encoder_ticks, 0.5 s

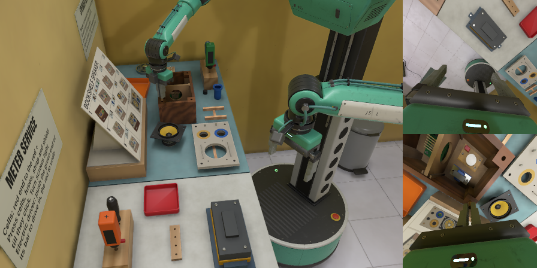R joints 27 54 -50 90 57 -75 14, 518 -413 157, 0 0 -100, -25 97 0, 7. L joints 53 52 -64 105 68 -91 48, 550 290 334, 0 0 -100, 0 -100 0, 110. Torso joints 930. Base. Camera 1097 652 963, -45 -61 -65, -80 60 -1
2352,2660,1480,3073,2693,1198,2204,7,2657,2638,1316,3246,2822,1008,2596,110,930,0,0,2048

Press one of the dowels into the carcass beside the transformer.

2352,2658,1479,3068,2692,1201,2201,0,2657,2638,1316,3246,2822,1008,2596,110,930,0,0,2048
